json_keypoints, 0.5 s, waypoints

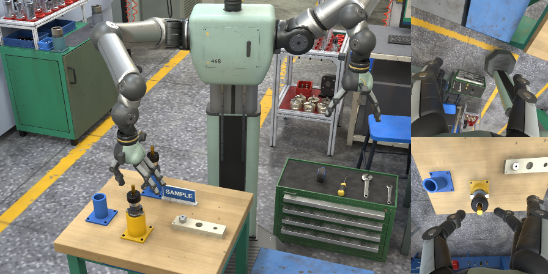R 642 -270 194, -1 0 -100, 22 98 0, 54, tips 0 -36 144, 23 89 140, 0 35 146, -23 89 140. L 413 396 334, 0 0 -100, 0 -100 0, 126, tips 0 76 145, 23 -74 147, 0 -74 147, -23 -74 147. Base. Camera 1929 85 1087, -87 -9 -49, -9 100 -2
{"right": {"points": [642.9, -270.0, 314.0, 633.6, -305.8, 194.0, 649.7, -233.8, 193.9], "thumb": [0.0, -36.1, 144.4], "index": [23.0, 88.8, 139.7], "middle": [0.0, 35.3, 146.2], "ring": [-23.0, 88.6, 139.7]}, "left": {"points": [413.2, 396.1, 453.8, 412.9, 322.9, 333.9, 412.9, 469.0, 333.8], "thumb": [0.0, 75.7, 144.9], "index": [23.0, -74.1, 146.5], "middle": [0.0, -74.1, 146.5], "ring": [-23.0, -74.1, 146.5]}, "base": [0.0, 0.0, 0.000]}

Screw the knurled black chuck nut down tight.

{"right": {"points": [603.2, -336.1, 402.8, 590.9, -384.8, 282.9, 613.7, -287.4, 282.7], "thumb": [0.0, -49.1, 144.4], "index": [23.0, 102.3, 129.1], "middle": [0.0, 47.9, 146.4], "ring": [-23.0, 102.1, 129.9]}, "left": {"points": [412.7, 396.4, 454.1, 412.5, 323.3, 334.2, 412.5, 469.4, 334.1]}, "base": [-0.1, -0.2, 0.000]}
